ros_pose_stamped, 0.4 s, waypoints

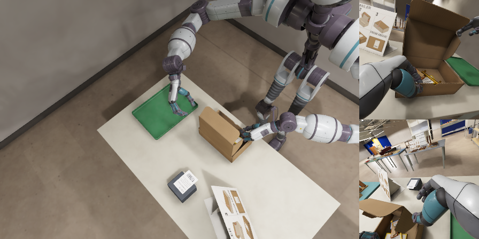R 660 -241 1045, -18 72 -67, 98 11 -15, 45, tips 21 26 153, 30 91 155, 6 92 155. L 468 13 857, 9 -70 -71, -99 -11 -1, 0, tips 21 -52 152, 29 -69 153, 5 -71 153. Base. Camera 1093 352 2291, -25 -41 -88, -74 67 -10
right_pose: {position: {x: 0.6605, y: -0.2405, z: 1.0452}, orientation: {x: -0.629, y: -0.661, z: -0.218, w: 0.346}}
right_gripper: {position: 0.0450}
right_thumb: {thumb_x: 0.0215, thumb_y: 0.0259, thumb_z: 0.1530}
right_index: {index_x: 0.0298, index_y: 0.0908, index_z: 0.1546}
right_middle: {middle_x: 0.0062, middle_y: 0.0917, middle_z: 0.1546}
left_pose: {position: {x: 0.4681, y: 0.0128, z: 0.8565}, orientation: {x: 0.686, y: -0.618, z: 0.289, w: 0.252}}
left_gripper: {position: 0.0000}
left_thumb: {thumb_x: 0.0212, thumb_y: -0.0520, thumb_z: 0.1519}
left_index: {index_x: 0.0288, index_y: -0.0689, index_z: 0.1533}
left_middle: {middle_x: 0.0052, middle_y: -0.0707, middle_z: 0.1533}
base: {forward: 0.0000, left: 0.0000, turn_left: 0.000}

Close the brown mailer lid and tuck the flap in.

right_pose: {position: {x: 0.6511, y: -0.2157, z: 1.0603}, orientation: {x: -0.658, y: -0.639, z: -0.187, w: 0.352}}
right_gripper: {position: 0.0464}
right_thumb: {thumb_x: 0.0216, thumb_y: 0.0249, thumb_z: 0.1532}
right_index: {index_x: 0.0298, index_y: 0.0916, index_z: 0.1542}
right_middle: {middle_x: 0.0062, middle_y: 0.0915, middle_z: 0.1548}
left_pose: {position: {x: 0.4812, y: 0.0560, z: 0.8575}, orientation: {x: 0.652, y: -0.654, z: 0.273, w: 0.269}}
left_thumb: {thumb_x: 0.0222, thumb_y: -0.0580, thumb_z: 0.1499}
left_index: {index_x: 0.0288, index_y: -0.0649, index_z: 0.1523}
left_middle: {middle_x: 0.0052, middle_y: -0.0687, middle_z: 0.1523}
